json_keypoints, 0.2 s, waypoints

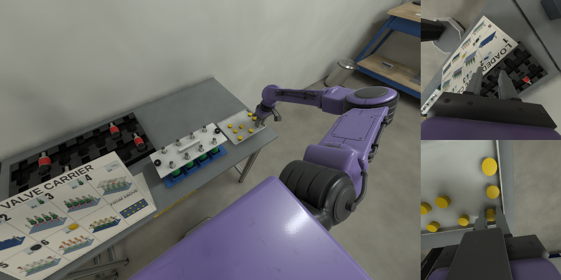R 418 -568 24, 1 0 -100, 2 -100 0, 23. L 461 421 330, 0 0 -100, 83 56 0, 36. Base. Head -33 56. Camera 110 -39 668, 47 -30 -83, -54 -84 0
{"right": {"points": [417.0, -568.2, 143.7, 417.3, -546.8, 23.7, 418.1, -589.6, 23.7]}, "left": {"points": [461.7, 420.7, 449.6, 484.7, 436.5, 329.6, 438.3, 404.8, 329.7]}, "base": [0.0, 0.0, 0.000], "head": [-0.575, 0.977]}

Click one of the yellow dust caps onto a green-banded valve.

{"right": {"points": [413.3, -544.1, 170.0, 413.9, -534.2, 50.0, 414.2, -554.2, 50.0]}, "left": {"points": [461.0, 421.7, 449.7, 484.0, 436.8, 329.6, 437.7, 405.0, 329.8]}, "base": [-0.1, 0.0, 0.000], "head": [-0.569, 0.977]}
